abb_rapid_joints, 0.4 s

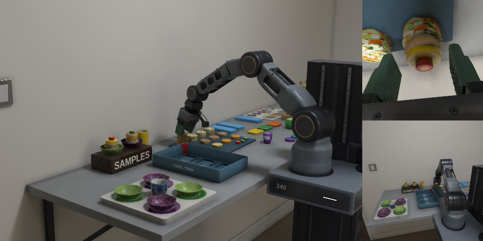R joints 99 48 75 6 36 -13, -23 -621 74, 0 -37 -93, 100 0 0, 61. Torso joints 511. Base. Camera 1623 631 609, -77 -59 -23, -61 79 1
MoveAbsJ [98.6,47.6,75.0,5.6,36.2,-12.6], vmax, fine, tool0;
g_MoveTo 61.3;
Set_torso [511.3];
Set_base [0.0,0.0,0.0];

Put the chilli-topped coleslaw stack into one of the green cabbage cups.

MoveAbsJ [98.4,52.1,73.2,7.3,29.6,-14.1], vmax, fine, tool0;
g_MoveTo 57.3;
Set_base [0.1,0.0,0.0];
